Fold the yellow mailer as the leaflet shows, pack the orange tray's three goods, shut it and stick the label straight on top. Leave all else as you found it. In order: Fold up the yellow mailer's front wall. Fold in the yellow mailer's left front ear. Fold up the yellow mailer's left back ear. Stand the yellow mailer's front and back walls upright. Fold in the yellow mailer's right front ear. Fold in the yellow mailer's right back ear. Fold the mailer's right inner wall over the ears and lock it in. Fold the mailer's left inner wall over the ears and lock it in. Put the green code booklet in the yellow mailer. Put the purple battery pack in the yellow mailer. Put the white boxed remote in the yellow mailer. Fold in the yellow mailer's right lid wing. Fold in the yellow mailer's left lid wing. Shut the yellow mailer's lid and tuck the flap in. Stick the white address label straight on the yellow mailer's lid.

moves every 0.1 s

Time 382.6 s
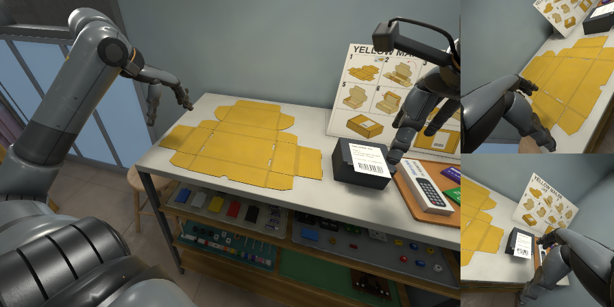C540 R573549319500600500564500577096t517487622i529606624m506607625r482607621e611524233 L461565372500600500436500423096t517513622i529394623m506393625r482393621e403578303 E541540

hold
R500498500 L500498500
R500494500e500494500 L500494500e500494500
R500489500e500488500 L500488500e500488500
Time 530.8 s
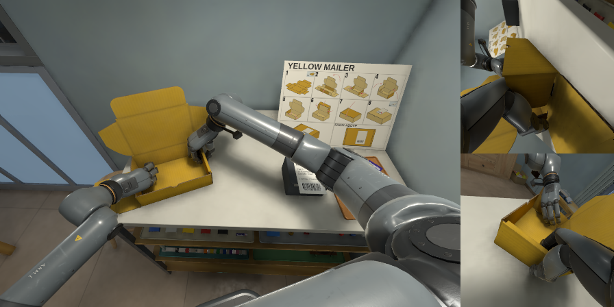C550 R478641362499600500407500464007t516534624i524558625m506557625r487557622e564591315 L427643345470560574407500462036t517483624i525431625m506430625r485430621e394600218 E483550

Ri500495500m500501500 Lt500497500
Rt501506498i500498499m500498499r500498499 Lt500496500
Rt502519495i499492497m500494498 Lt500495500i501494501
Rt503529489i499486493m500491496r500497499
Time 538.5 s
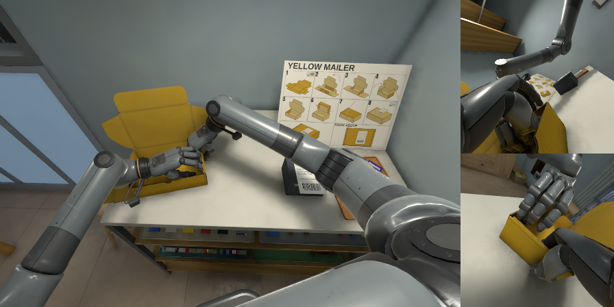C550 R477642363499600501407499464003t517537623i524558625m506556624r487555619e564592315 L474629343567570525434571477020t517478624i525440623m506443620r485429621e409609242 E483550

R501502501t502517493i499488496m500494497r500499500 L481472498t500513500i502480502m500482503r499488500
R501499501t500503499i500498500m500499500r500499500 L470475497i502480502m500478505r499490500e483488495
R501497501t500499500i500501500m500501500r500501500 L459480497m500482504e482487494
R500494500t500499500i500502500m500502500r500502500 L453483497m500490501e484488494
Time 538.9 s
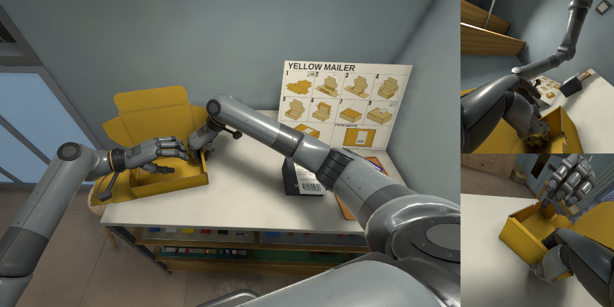C550 R477641363499600501407499464007t518535623i525559625m506557625r487555620e564591315 L459618341566570526434571476054t517489623i527418625m506420625r484418621e401604239 E483550

R500493499t500499500i500502500m500502500r500503500 L449484496500500500500e485488494
R500494500t500499500i500503500m500503500r500503500 L449486495499499502500m500498500e485487493
R500495500t500493500i501507500m500507500r499508500 L449490495498497504500e484486491
Rt499486500i501512499m500512500r499510501 L448495496496494506500e483484489
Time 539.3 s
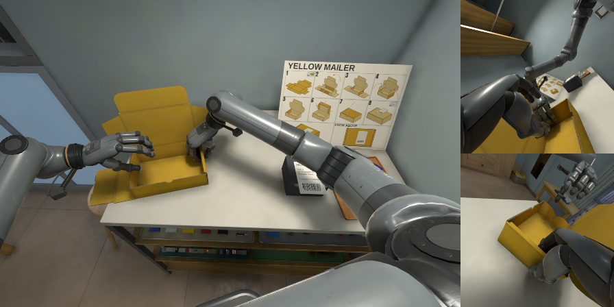C550 R477639363499600501407499464016t518531623i525565625m506563625r486561620e565591315 L436613339562574527432568472056t516490623i527418625m506417625r484417621e394599236 E483550

Rt499488500i501509499m500511500r499510501 L448498496495492508500e484483488
Rr499509501 L448499495495492508500e485483488
Rt500498500 L448500495495492508500e486483490
L449500496495491509500e487483492
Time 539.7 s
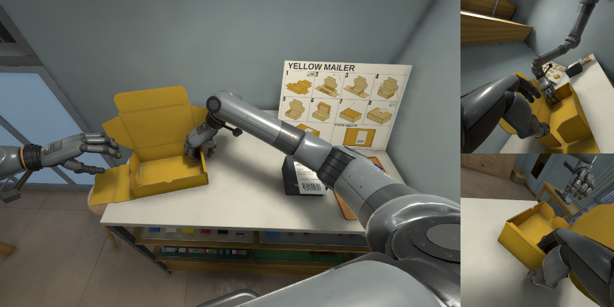C550 R477639363499600501407499464034t517521623i526572624m506572625r485572621e565591315 L412612337549582528429557459056t516490623i527418625m506417625r484417621e388591231 E483550

L450502497495491509500e489484494
L451508496495492508500e492487497
L456519497497494507500e496493500
L469534498498496504500
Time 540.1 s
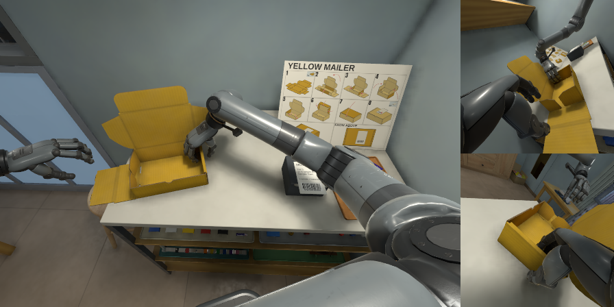C550 R477639363499600501407499464034t517521623i526572624m506572625r485572621e565591315 L392618335537589528428546448056t516490623i527418625m506417625r484417621e384586229 E483550

L482542499499498502500
L491536500
L496523500
R500500500 L499510500
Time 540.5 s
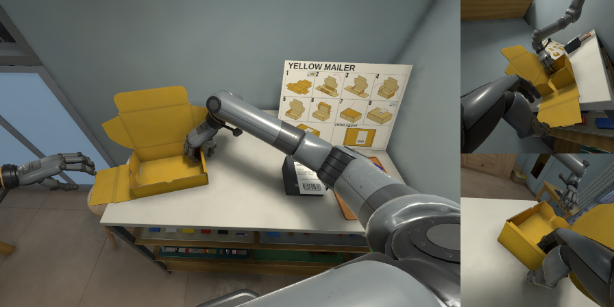C550 R477639363499600501407499464034t517521623i526572624m506572625r485572621e565591315 L388632335536589527428545447056t516490623i527418625m506417625r484417621e387590232 E483550

hold
hold
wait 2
L500500499
L501499498
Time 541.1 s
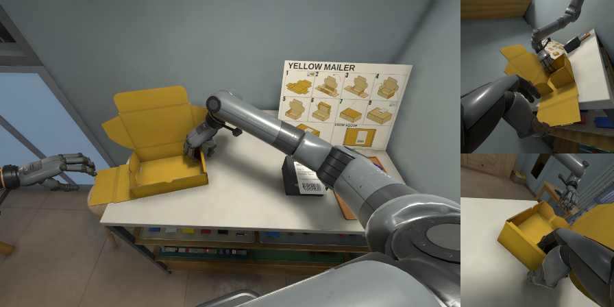C550 R477639363499600501407499464034t517521623i526572624m506572625r485572621e565591315 L388632335536589527428545447056t516490623i527418625m506417625r484417621e387590232 E483550

R501499499 L503497497
hold
hold
hold
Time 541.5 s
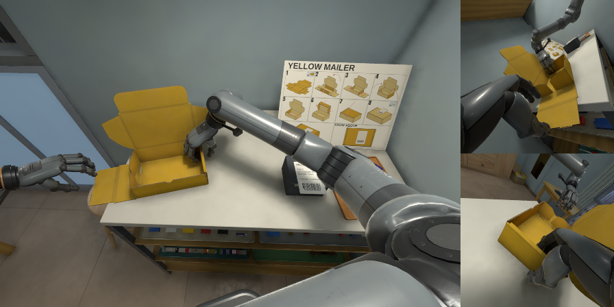C550 R477638363499600501407499464034t517521623i526572624m506572625r485572621e565591315 L389631334536589527428545447056t516490623i527418625m506417625r484417621e387590231 E483550

R500490500
R500479500
R500469500
R498465499t500497500i500503500m500503500r500503500
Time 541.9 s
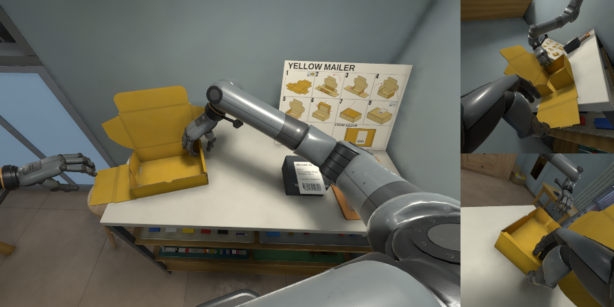C550 R477628363499600502407500464034t517521623i526572624m506572625r485572621e566588317 L389631334536589527428545447056t516490623i527418625m506417625r484417621e387590231 E483550

R495470498499502500500t500492500i501508500m500508500r499508500
R489480497499505500500t500487500i501513500m500513500r499513500
R479491495499509500500t500489500
R469500492499513500500
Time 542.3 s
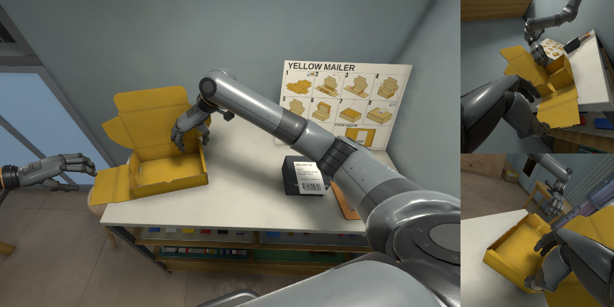C550 R470621361499600500403499474059t517509624i527584624m506584625r484585621e564586318 L389631334536589527428545447056t516490623i527418625m506417625r484417621e387590231 E483550

R465505491499515500500m500503500
R466509491499515500500m500501500r500501500 L500502500
R476520493500510501500 L500510502
R487533496500505501500 L501520505500501499500
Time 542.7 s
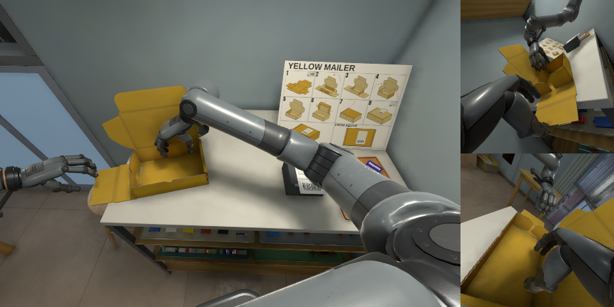C550 R458628357499600499400499492061t517508623i527585624m506586625r484586621e558590317 L389634335536589527428545447056t516490623i527418625m506417625r484417621e387591232 E483550

R495540499500503500500 L502527507501501498500
R500540500 L502529507501501499500
R501531500 L505520505
R501523499 L510509504500500500500
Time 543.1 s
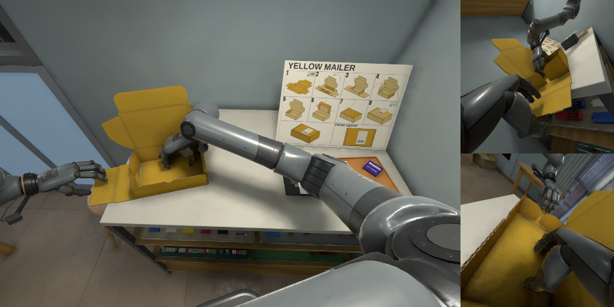C550 R458643357499600499400499494062t517507623i527585624m506586625r484586621e556595313 L391644337538588527428547448056t516490623i527418625m506417625r484417621e391594238 E483550

R500517499 L516503504
R501519499m500501500 L520500504e501502496
R502520500 L515497505e499500495
R503520500t501503501 L507494505e498499496
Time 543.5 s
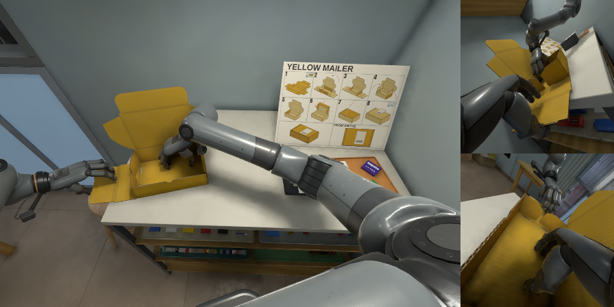C550 R456644359499600500400499494063t516504623i527585624m506584624r484586621e554595315 L397644340537588528428547448059t515493623i527418625m506417625r484417621e391595238 E483550

Rt501504501i500501501m500503501 L506491505t501497501e497499497
Rt501505501m500504501 L507489506500501499500t502495501
Rt502506501i500502501m500505501 L510491507500502499500t502493501
R504520500t502507501i500503501 L514495508500505498500t503490501
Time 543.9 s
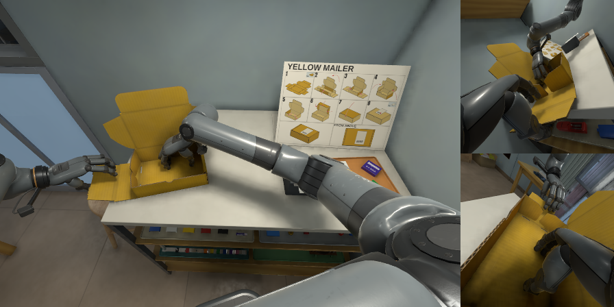C550 R456644359499600500400499494064t516504623i527584625m506586624r484586621e554595315 L400639341539588527427547450060t516494624i527418625m506417625r484417621e391594238 E483550

Rt502507501i500503500m500504501 L520498510501509497500t503490501
R504520500t502507501 L525497512502512495500t503492500
Rt502505501m500501501 L527493512502514494500
R503520500t501506500i500498500m500499500 L528489512503514494500
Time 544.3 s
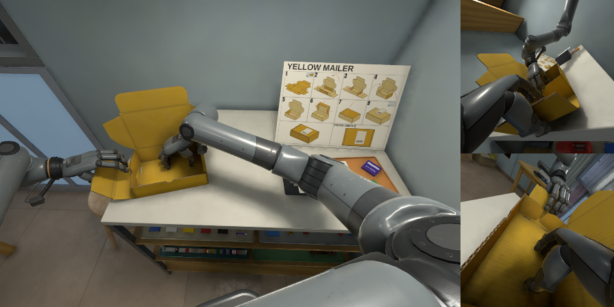C550 R457643359499600501400499494064t516505624i527585625m506587624r484586621e554595315 L410636344549584522423554466056t518490624i527418625m506417625r484417621e394595246 E483550

Rt501510500i500496500m500497500 L526486511503513493500t500496500
Rt501514500i500494500m500496500 L525486511502512492500
Rt501513500 L522487510501510495500
Rt501512500i500495500m500497500 L521491508500507499500
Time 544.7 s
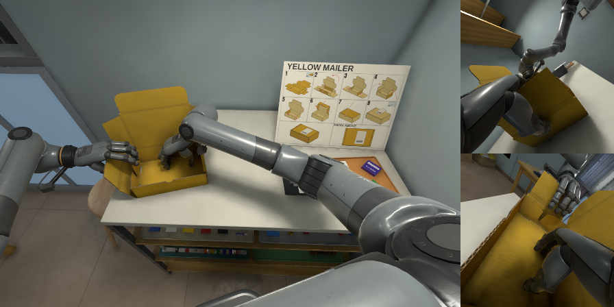C550 R456643358499600500400499494064t516505623i527585625m506586624r484586621e554595314 L421629347558580516423560480054t518488624i527418625m506417625r484417621e397594255 E483550

Rt501510500i500496500 L519496507499503502500t499497500
R504520500t501509500i500497500m500498500 L514498507499501503500t499498499
Rt501508500i500498500m500499500 L499499504499500502500t498498499
Rt501507500 L483498501t499498499
